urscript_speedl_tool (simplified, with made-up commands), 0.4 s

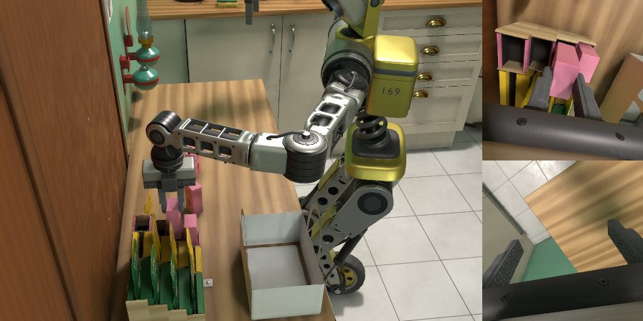R 36 641 1714, 0 100 0, -21 0 -98, 110. L -158 787 903, 0 100 0, 99 0 11, 26. Base. Camera 949, 0 59 81, 100 0 0

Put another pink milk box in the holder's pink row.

right: speedl(in_tool([0.000, 0.000, 0.000, 0.00, 0.00, 0.00]), a=5)
right: rq_move(0)
left: speedl(in_tool([-0.001, 0.000, 0.073, 0.00, 0.00, 0.00]), a=5)
left: rq_move(196)
set_base([0.000, 0.000, 0.000])
